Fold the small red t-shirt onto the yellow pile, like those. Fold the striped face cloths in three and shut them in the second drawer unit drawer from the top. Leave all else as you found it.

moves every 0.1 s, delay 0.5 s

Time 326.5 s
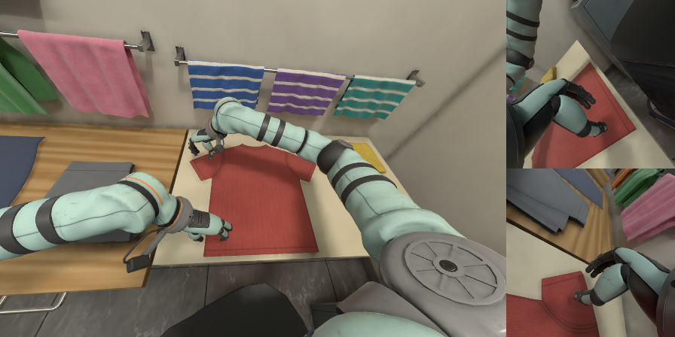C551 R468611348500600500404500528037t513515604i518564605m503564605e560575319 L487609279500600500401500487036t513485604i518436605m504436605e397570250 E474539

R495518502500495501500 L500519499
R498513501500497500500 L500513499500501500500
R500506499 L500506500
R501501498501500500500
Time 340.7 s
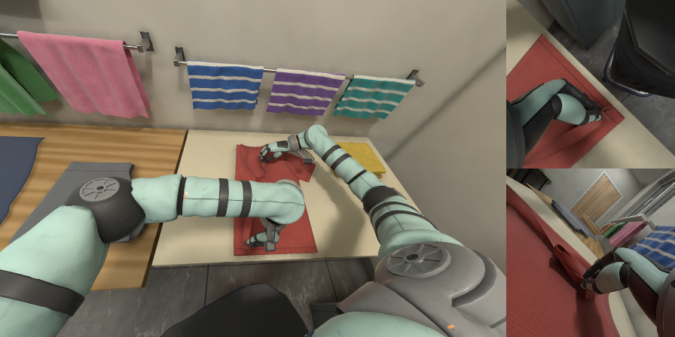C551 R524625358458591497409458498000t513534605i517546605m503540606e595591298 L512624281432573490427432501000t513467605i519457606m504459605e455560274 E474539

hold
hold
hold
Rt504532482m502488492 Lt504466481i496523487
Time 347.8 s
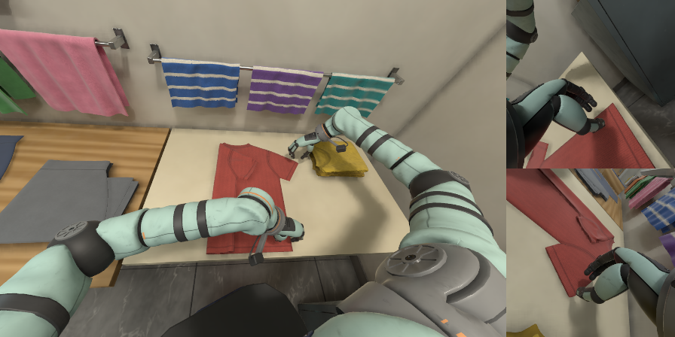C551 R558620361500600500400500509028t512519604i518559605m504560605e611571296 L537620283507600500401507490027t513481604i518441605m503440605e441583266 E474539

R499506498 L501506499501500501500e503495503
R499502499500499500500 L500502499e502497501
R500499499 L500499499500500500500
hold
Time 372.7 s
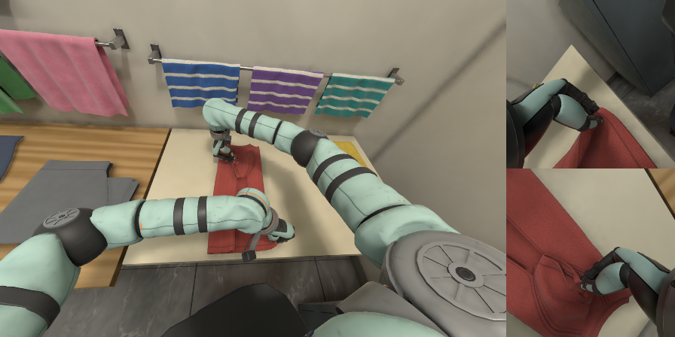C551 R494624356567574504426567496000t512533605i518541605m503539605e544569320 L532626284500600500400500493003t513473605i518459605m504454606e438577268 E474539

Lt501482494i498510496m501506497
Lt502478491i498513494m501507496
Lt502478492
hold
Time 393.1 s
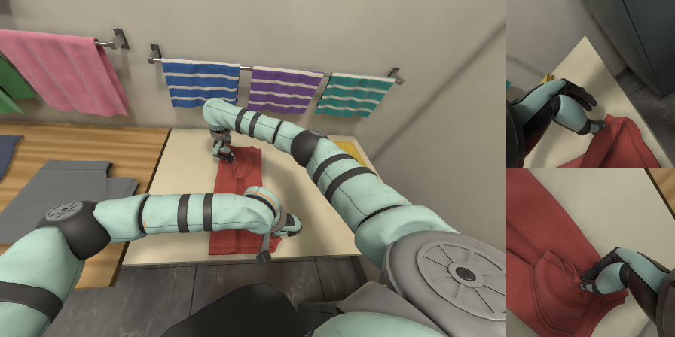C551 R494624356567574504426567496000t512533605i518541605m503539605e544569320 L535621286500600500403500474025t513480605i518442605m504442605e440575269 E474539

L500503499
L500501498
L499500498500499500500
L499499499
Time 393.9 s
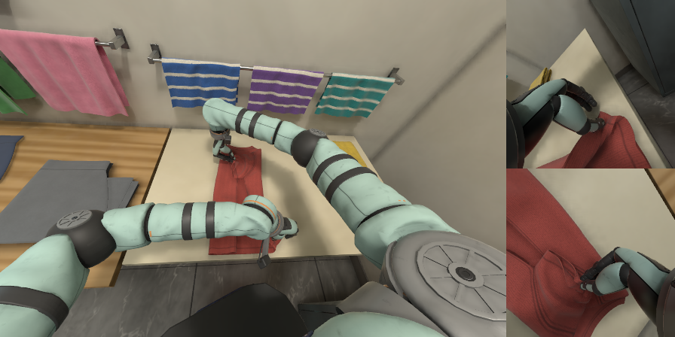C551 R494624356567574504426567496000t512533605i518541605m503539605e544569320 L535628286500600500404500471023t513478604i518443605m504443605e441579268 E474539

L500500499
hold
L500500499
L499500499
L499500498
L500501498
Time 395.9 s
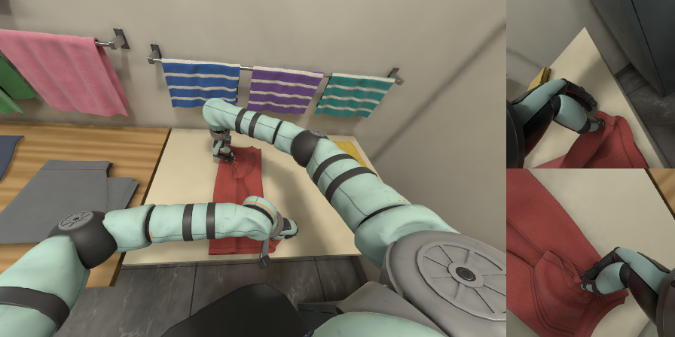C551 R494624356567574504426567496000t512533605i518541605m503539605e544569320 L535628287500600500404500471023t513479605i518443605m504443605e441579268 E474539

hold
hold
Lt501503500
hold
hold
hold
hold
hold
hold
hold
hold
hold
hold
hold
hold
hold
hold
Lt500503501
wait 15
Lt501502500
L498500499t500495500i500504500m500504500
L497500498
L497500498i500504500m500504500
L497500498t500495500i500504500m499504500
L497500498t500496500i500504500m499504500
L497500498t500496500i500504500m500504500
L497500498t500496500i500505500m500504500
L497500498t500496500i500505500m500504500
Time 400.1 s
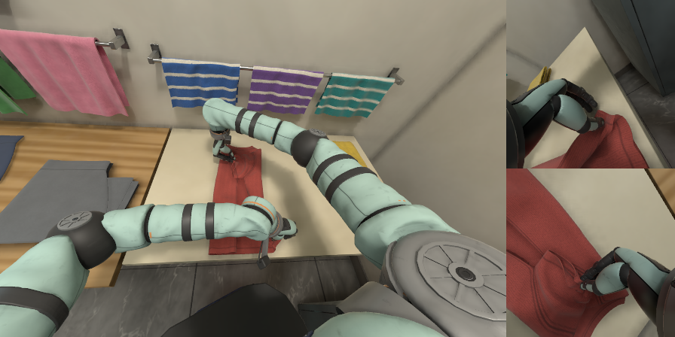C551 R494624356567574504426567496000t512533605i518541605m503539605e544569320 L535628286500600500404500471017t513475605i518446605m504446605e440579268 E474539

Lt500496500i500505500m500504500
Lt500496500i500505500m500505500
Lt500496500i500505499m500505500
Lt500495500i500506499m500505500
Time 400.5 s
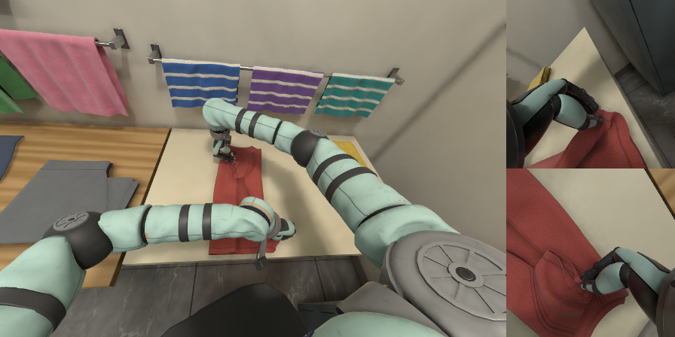C551 R494624356567574504426567496000t512533605i518541605m503539605e544569320 L533628286500600500404500471007t513470604i518450605m503450605e439579267 E474539

Lt500494500m500506500
Lt500493499i499504499m500506499
L499501499t501492498m501504498
Lt502483495i498510496m501506497
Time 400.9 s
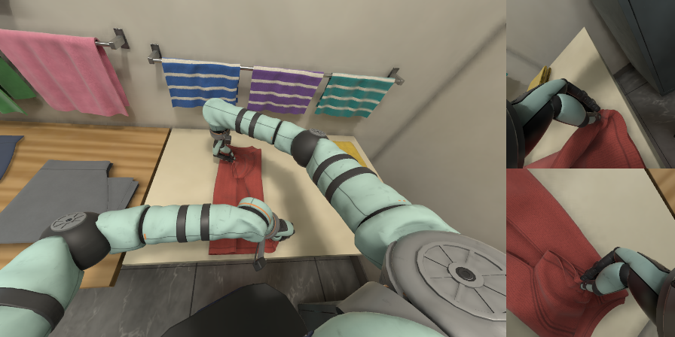C551 R494624356567574504426567496000t512533605i518541605m503539605e544569320 L533629286500600500404500471000t512466605i518456606m503455605e439579267 E474539

Lt503478491i498513494m501507496
hold
L500500500
hold
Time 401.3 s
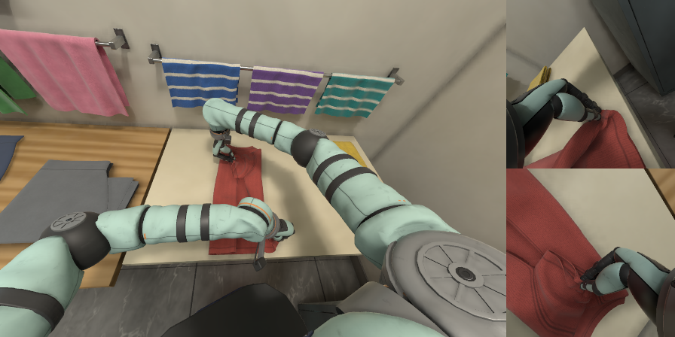C551 R494624356567574504426567496000t512533605i518541605m503539605e544569321 L533628286500600500404500471000t512465606i518459605m503460606e439579267 E474539

Lt503482493
hold
hold
hold
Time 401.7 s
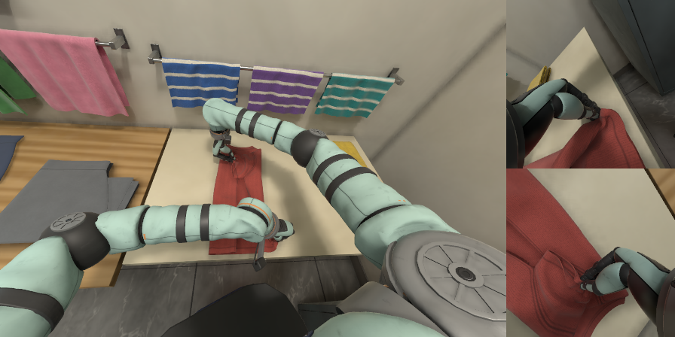C551 R494624356567574504426567496000t512533605i518541605m503539605e544569320 L533629286500600500404500471000t512460604i519460605m503462605e438579267 E474539

L500497498500501499500m501506497
L499495498501502499500
L499492497501504498500
L498489496500505497500
L497489496500505496500
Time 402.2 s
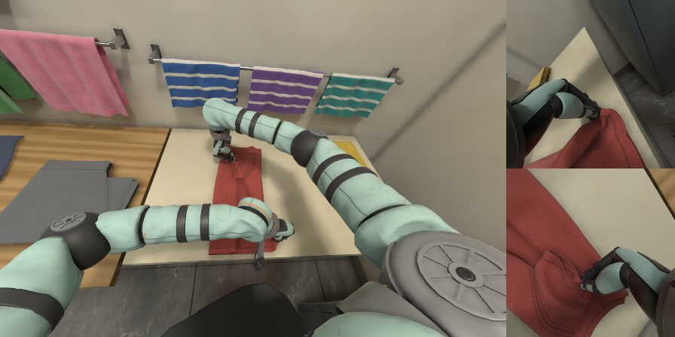C551 R494624356567574504426567496000t512533605i518541605m503539605e544569320 L533629286500600500404500471000t512460604i519460605m503462605e438579267 E474539

L496490496501506495500
L496491495501507495500
L495491495501506495500
L495491495501506495500
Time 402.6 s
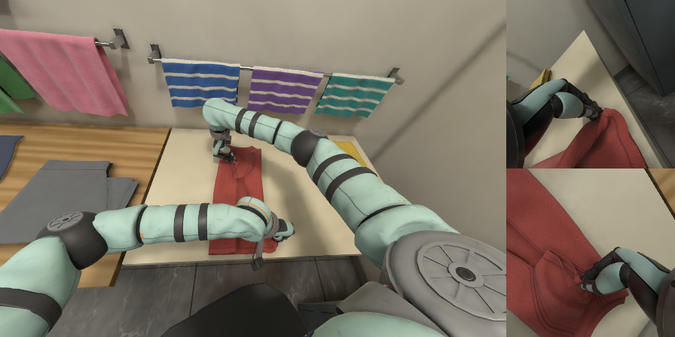C551 R494624356567574504426567496000t512533605i518541605m503539605e544569320 L533626285502600501403503475000t512460604i520460605m504462605e437578267 E474539

L495492495501506495500t500503500i498499500m499496500
L495494496501506496500
L496496496500504497500
L498497498500502498500t501500499i499503499m500499500
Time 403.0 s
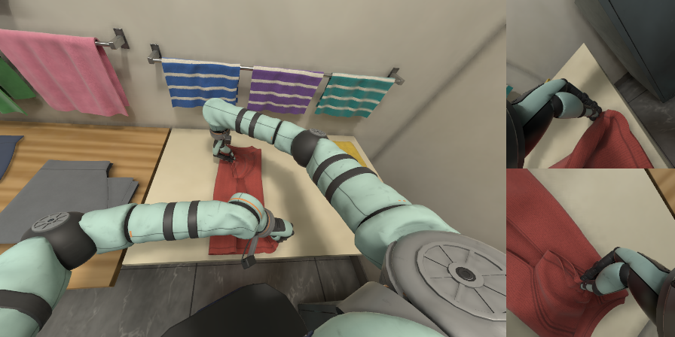C551 R494624356567574504426567496000t512533605i518541605m503539605e544569320 L531623284510600501402510484000t512460604i520460605m504462605e432579266 E474539

Li500503499m500499501
Lt500499499
hold
hold
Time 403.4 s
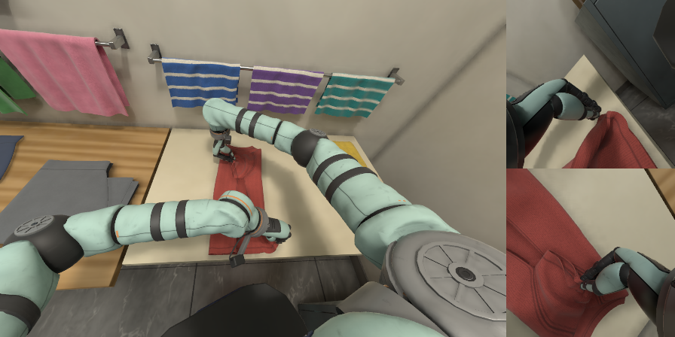C551 R494624356567574504426567496000t512533605i518541605m503539605e544569320 L529620282516599502402516493000t512461604i518456606m503460604e428579265 E474539

Lt500499499m499498500
hold
Lm499498501
hold
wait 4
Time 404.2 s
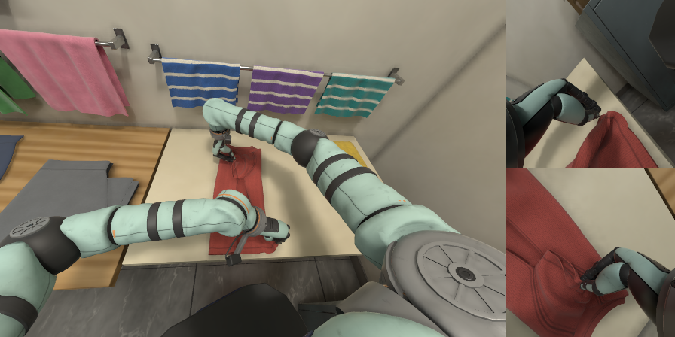C551 R494624356567574504426567496000t512533605i518541605m503539605e544569320 L529620282518598501402518494000t511462603i519457606m502459605e428579265 E474539

hold
Lt500500499i500502500
hold
R503495499500500501500 L500498498t500504500i501497500m499495501
R507491499500500502500 L500497498500500501500t499515501i502487502m498486502
R512487499500500504500 L501495499500500502500t500523501i501478501m499480501
R516483500500500505500 L503494499t500521500i501478500m500484500
R518482501499500505500 L503494499500500502500t501513500i499485499m502488499
R519483501499500506500 L502494499t501505500i498494498
R519484500499500506500 L503495499500500502500
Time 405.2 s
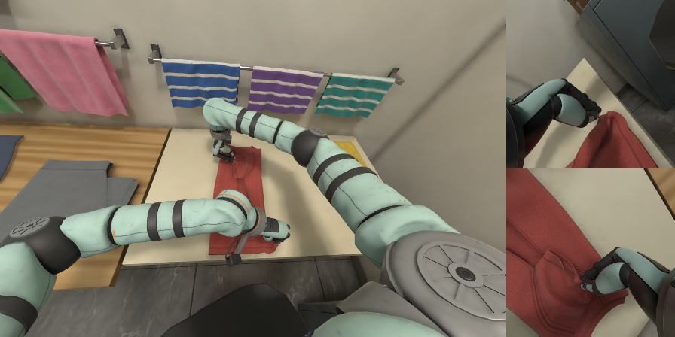C551 R495623356566575504425566496000t512533605i518541605m503539605e546568321 L529620282517598501402518494000t511465603i519458606m502456605e428579265 E474539

R520485501499500506500 L504496499500500502500
R521486501499500506500 L504496498500500502500t501499501
R521487501499500506500 L504496498500500502500
R521487501499500506500 L505496499500500502500i500501500m501501500
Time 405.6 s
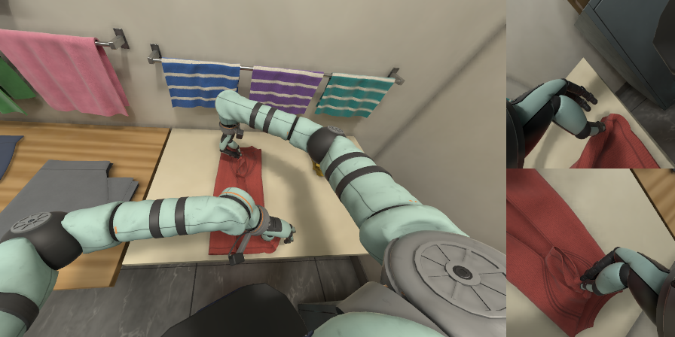C551 R501616357560580504420560495000t512533605i518541605m503539605e558566322 L530618282514599501401515494038t511486604i520435607m502437606e430576267 E474539

R522488501499500507500 L505496499500500502500
R522489501499500507500 L506497499500500502500t500499500
R523490501500500506500 L506497499500500502500
R523492501500500507500 L506497499500500503500
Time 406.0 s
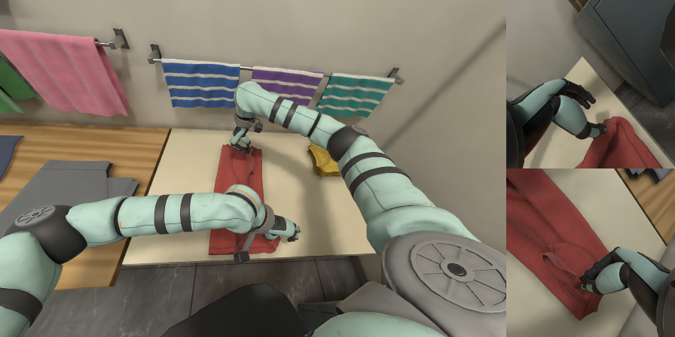C551 R510611358551586504414552494000t512533605i518541605m503539605e570564321 L532616282511599501401511494039t512487604i518435605m503435605e433574268 E474539

R523494501499500507500 L506497499500499503500
R524497501499500507500 L506498499500499502500
R524500501499500507500 L505498499500500501500
R523504500499500507500 L504499500500500501500
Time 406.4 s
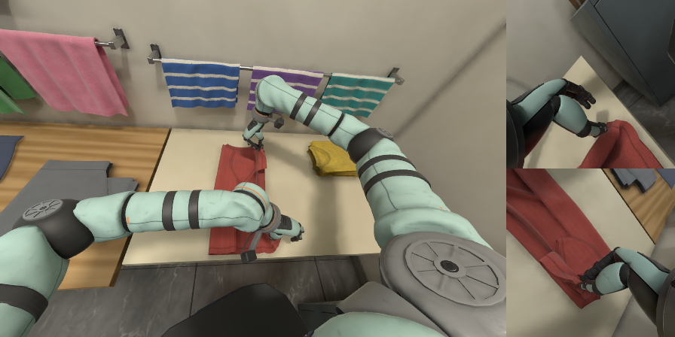C551 R520606359542591503410542494000t512533605i518541605m503539605e582563318 L534616282508600500401508494037t512486605i518436605m504436605e436572270 E474539

R521508500500500507500 L504499500500500502500
R520511500500500507500 L504498499
R519512500499501506500 L504498499500500501500
R518514500499500506500 L503498499500500501500
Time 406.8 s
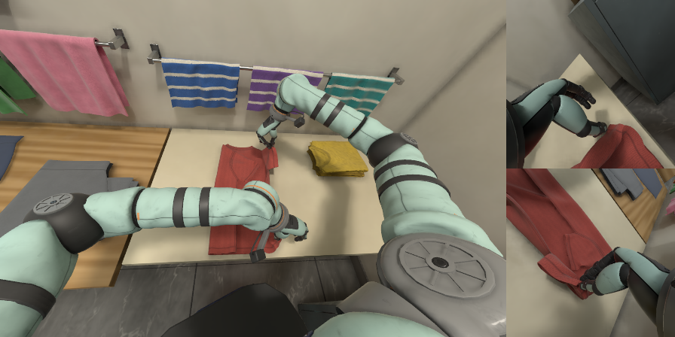C551 R530605360532595503405532493000t512533605i518541605m503539605e592563313 L537615282504600500400504493037t513486605i518436605m504436605e440570271 E474539

R516515500500500505500 L502499499501500502500
R513513500500500504500 L502499498
R509509499500500503500
R505504499 L500498499
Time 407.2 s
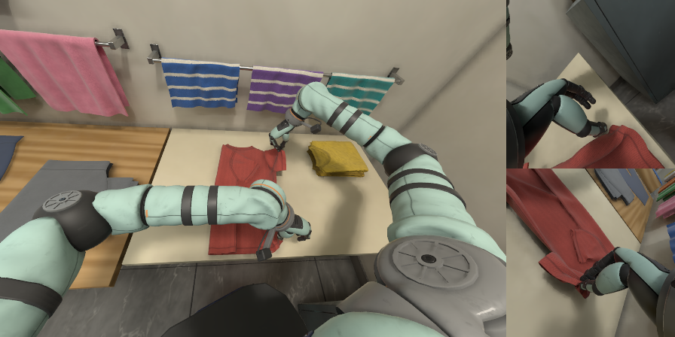C551 R539610360521598502402521493000t512533605i518541605m503539605e599565307 L539615283502600500400502493037t513486605i518436605m504436605e443568272 E474539

hold
hold
R499498498
hold
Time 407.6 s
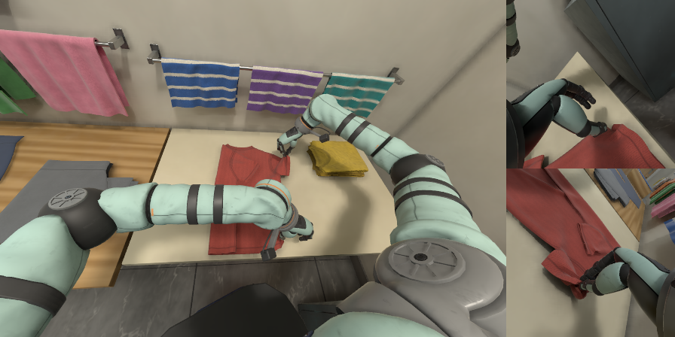C551 R545617361514599501401514493000t512533605i518541605m503539605e603569304 L540615283500600500400500493037t513486605i518436605m504436605e444568272 E474539

R500498499500500501500
hold
hold
L500499498
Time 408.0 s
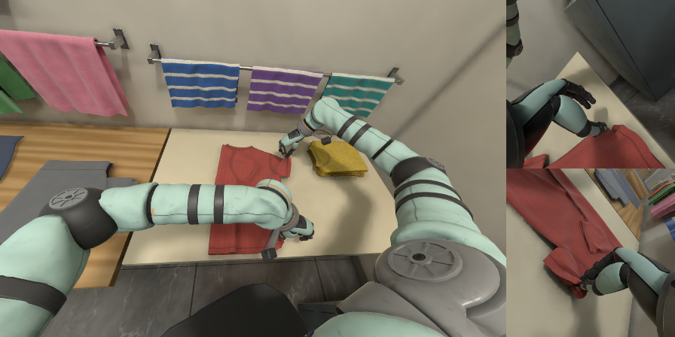C551 R546618361513599501401513493000t512533605i518541605m503539605e603569304 L540615283500600500400500493037t513486605i518436605m504436605e444567272 E474539

L502501498500500499500
L504503498500500498500
L505507497500500497500
L506510497500501496500
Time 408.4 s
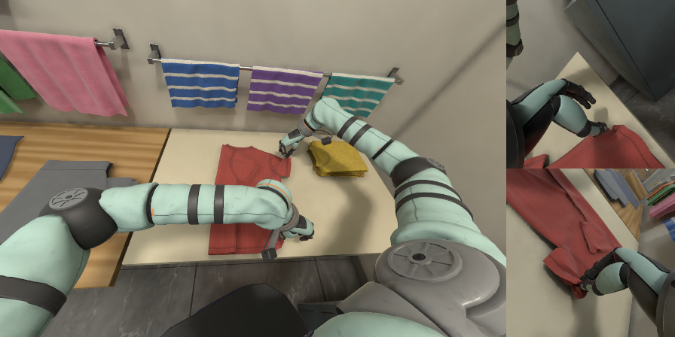C551 R546618361512599501401512493000t512533605i518541605m503539605e603569304 L540615283500600500400500493037t513486605i518436605m504436605e444567272 E474539

L505511497500501496500
L503512498501500496500
L501513498
L500513498500500498500
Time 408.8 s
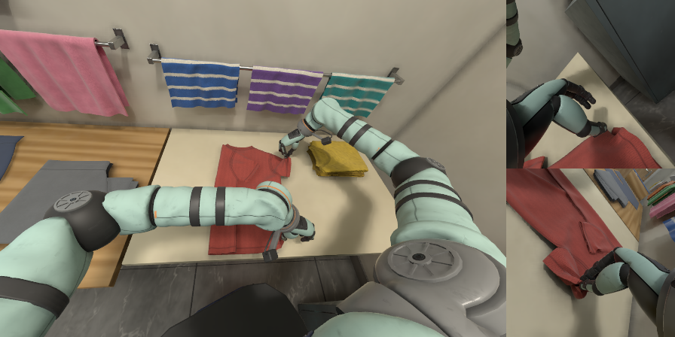C551 R546618361512599501401512493000t512533605i518541605m503539605e603569304 L541617283502600500400502493037t513486605i518436605m504436605e445569272 E474539

L500510498500500498500
L500507498
hold
hold
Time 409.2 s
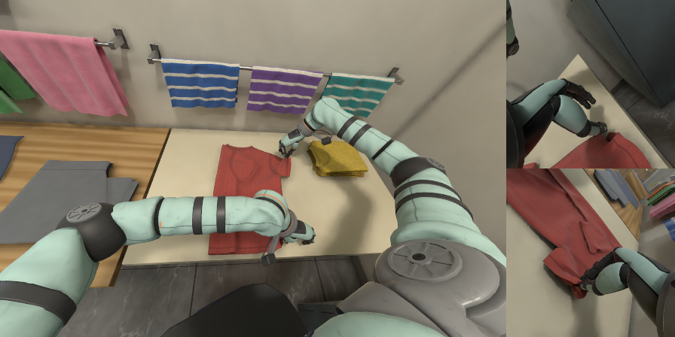C551 R546618361512599501401512493000t512533605i518541605m503539605e603569304 L544623282508600500401508494037t513486605i518436605m504436605e445576269 E474539

hold
hold
L499499499
L500500499
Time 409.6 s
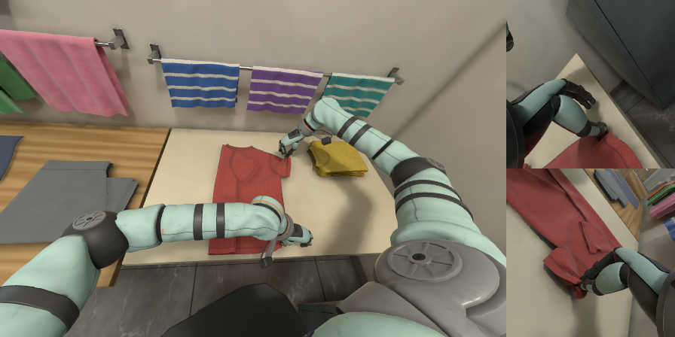C551 R546618361512599501401512493000t512533605i518541605m503539605e603569304 L544627282510600500401510494037t513486605i518436605m504436605e445579268 E474539

L500500499
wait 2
L500500499
hold
L501499497
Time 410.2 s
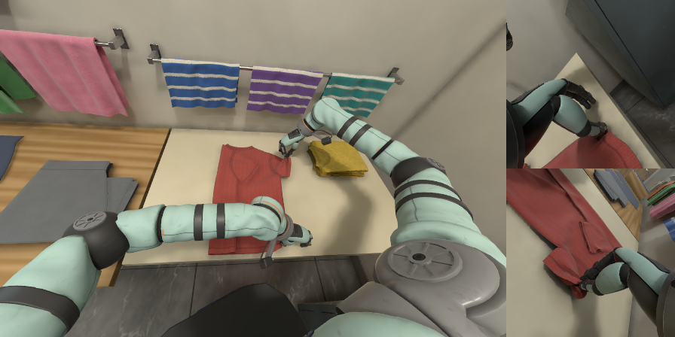C551 R546618361512599501401512493000t512533605i518541605m503539605e603569304 L544628282510600500401510494037t513486605i518436605m504436605e445580268 E474539

L503499495
L504500495
L504500495
L505500494
L505499493t501499500
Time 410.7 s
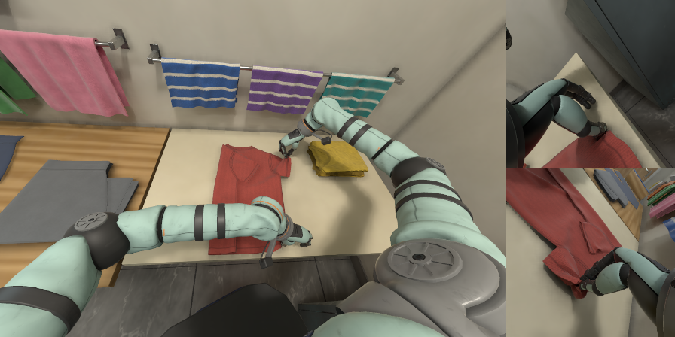C551 R546618361512599501401512493000t512533605i518541605m503539605e603569304 L544628282510600500401510494037t512486605i518436605m504436605e445580268 E474539

L505499494t502499500
L505499494500500499500t502499500
L505499494
L505499494
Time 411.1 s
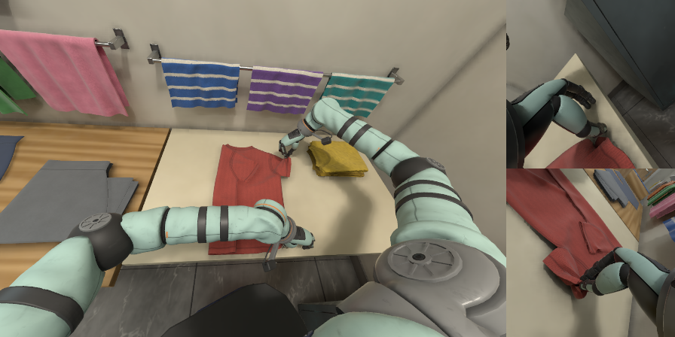C551 R546618361512599501401512493000t512533605i518541605m503539605e603569304 L546628280509600500401509494038t511486604i518436605m504436605e447580268 E474539

L503499495t502498500
L501499497
hold
hold
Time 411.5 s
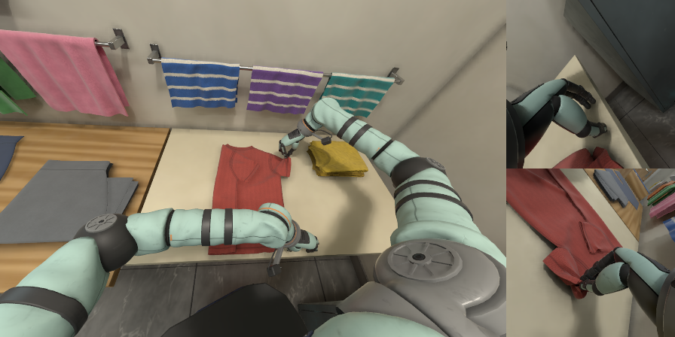C551 R546618361512599501401512493000t512533605i518541605m503539605e603569304 L548628278510599500401510494037t512486604i518436605m504436605e449581267 E474539

L499496499
L498493500e499490505
L497490502t500501500e497485507
L495488503t499501500e496485506
L493489503501499500500e493489504
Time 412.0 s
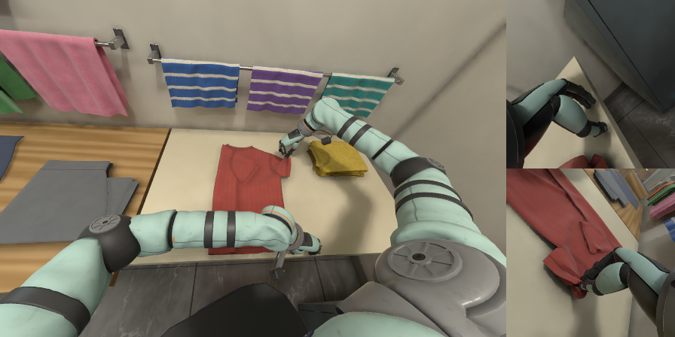C551 R546618361512599501401512493000t512533605i518541605m503539605e603569304 L549628277510599500401510494036t513485604i518436605m504436605e450581267 E474539

L491492504
L489495505
L488496505
L490498504
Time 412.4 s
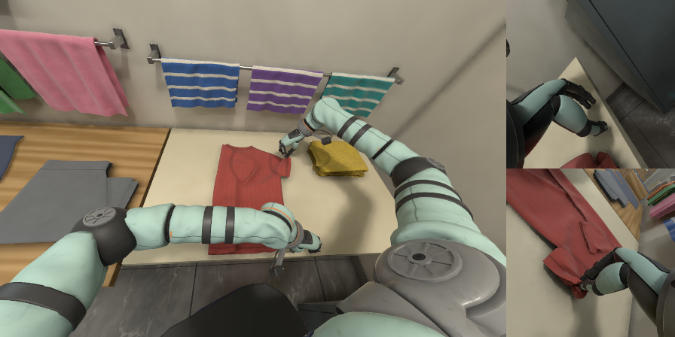C551 R546617361512599501401512493000t512533605i518541605m503539605e603569304 L548625278510599500401510494036t514485604i518436605m504436605e448576270 E474539

L491502503
L494507502
L498509500
L500508499
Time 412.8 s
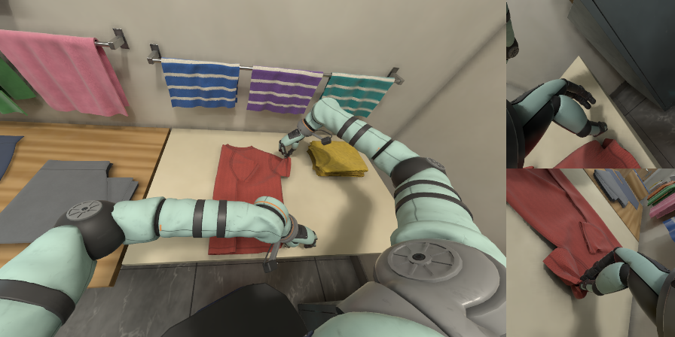C551 R546618361512599501401512493000t512533605i518541605m503539605e603569304 L544623281510599501401510493036t513485604i518436605m504436605e444574270 E474539

L500506499
hold
hold
hold
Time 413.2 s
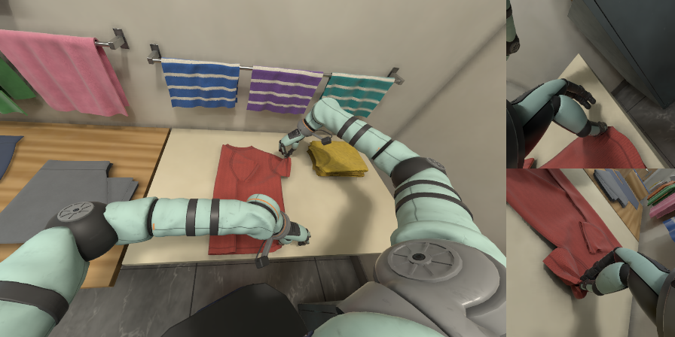C551 R546618361512599501401512493000t512533605i518541605m503539605e603569304 L541626282510599501401510493036t513485604i518436605m504436605e442575270 E474539

hold
hold
L500500498
hold
L499500499
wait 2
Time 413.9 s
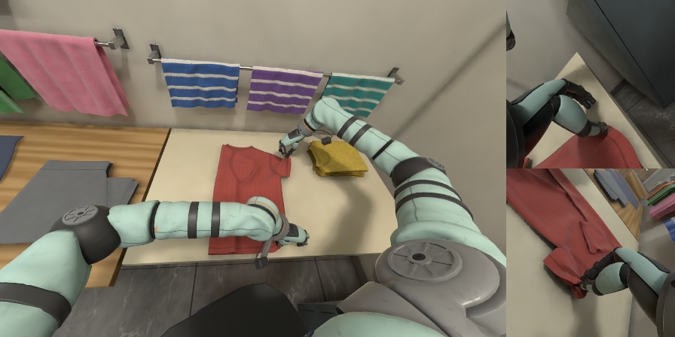C551 R546618361512599501401512493000t512533605i518541605m503539605e603569304 L541628282510599501401510493036t513485604i518436605m504436605e443576269 E474539

L500500499
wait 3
L501500497
L503500496t499501500
L504500496
L505500496500500499500
L505499495t502498500
L505499495
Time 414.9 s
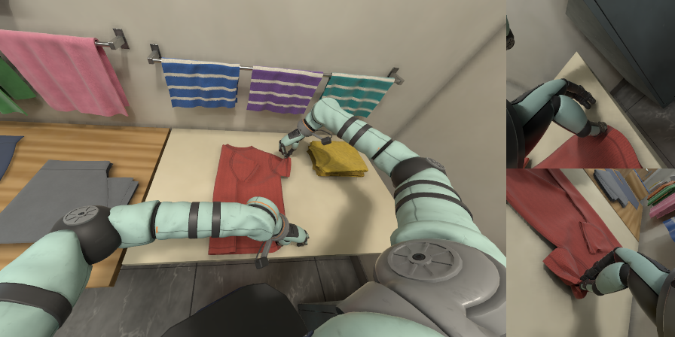C551 R546618361512599501401512493000t512533605i518541605m503539605e603569304 L542628282510600501401510493037t513485604i518436605m504436605e443577269 E474539

L504500495t503497500
L504499496
L504499496
L504499496t503498501
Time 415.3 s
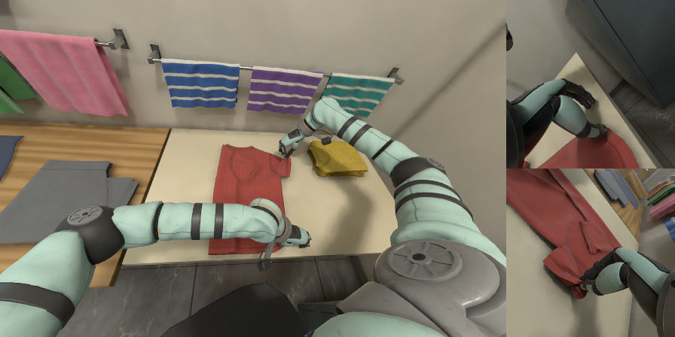C551 R546618361512599501401512493000t512533605i518541605m503539605e603569304 L543628281510599501401510493039t511488604i518436605m504436605e445577269 E474539

L504499495
L504500495
L503500497t502498500
hold
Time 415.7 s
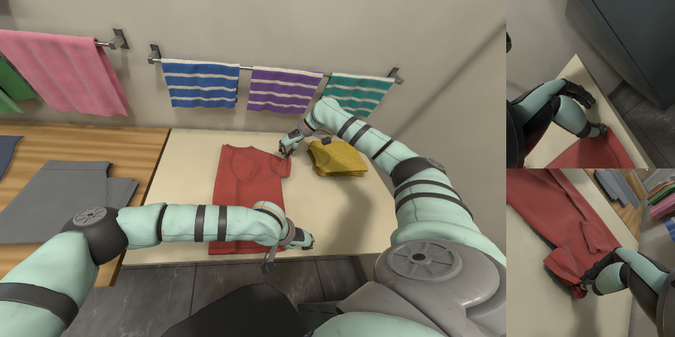C551 R546618361512599501401512493000t512533605i518541605m503539605e603569304 L545628280510599501401510493037t512486604i518436605m504436605e446577269 E474539

hold
hold
hold
Lt501497499
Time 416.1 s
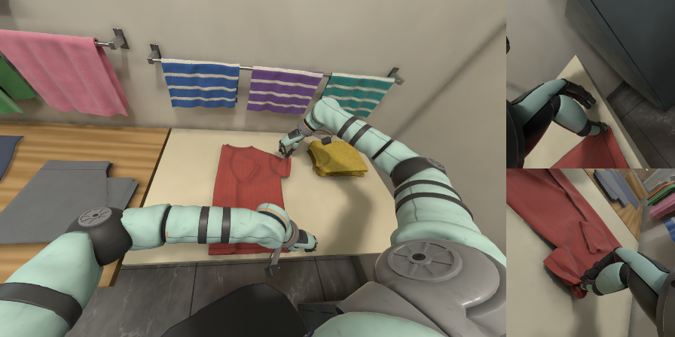C551 R546617361512599501401512493000t512533605i518541605m503539605e603569304 L547628278510599501401510493038t513486605i518436605m504436605e448577269 E474539

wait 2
L500496499500500500500t501499500i500499500m500499500
L499493499500500501500t501501500i500498500m500498500e502487505
L498489500500500502500t500502500e503480508
L497487502500500503500t499503500e503479507
L495488503500501504500
L493490505499500504500
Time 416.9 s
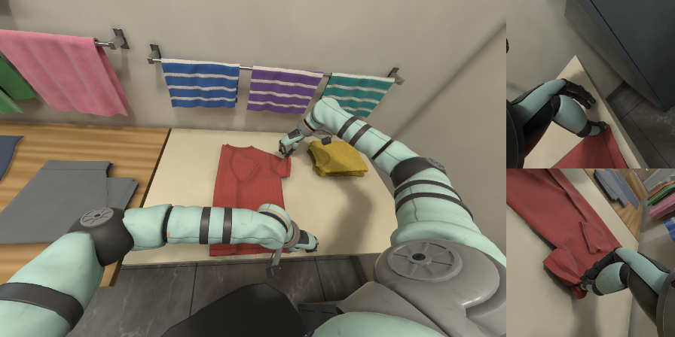C551 R546618361512599501401512493000t512533605i518541605m503539605e603569304 L547627278510599501401510493035t514484604i518436605m504436605e448577269 E474539

R499499498 L491492506499500503500
L490494506500500503500
L491496505
L493498503500500502500
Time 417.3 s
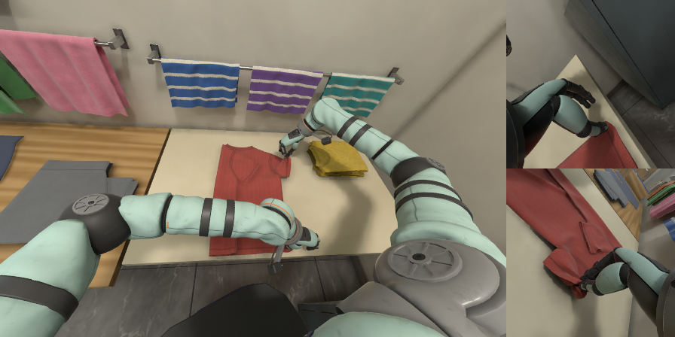C551 R546618361512599501401512493000t512533605i518541605m503539605e603569304 L546623280505600501400505494040t513486604i518434605m504434605e448568272 E474539

hold
hold
hold
hold
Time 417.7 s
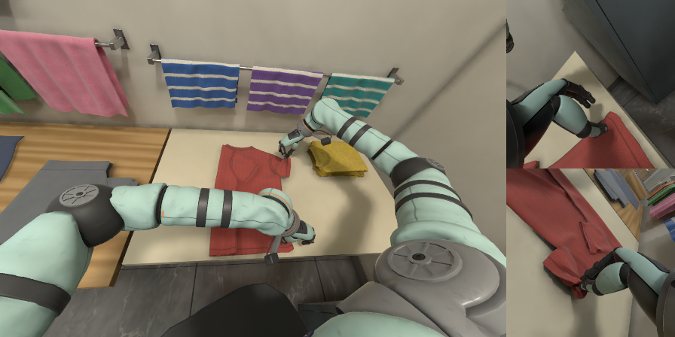C551 R546618361512599501401512493000t512533605i518541605m503539605e603569304 L542621283501600500400501493040t513487604i518434605m504434605e447565273 E474539

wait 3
L499501499
L498503499
L498506499
L498508499
L498509499
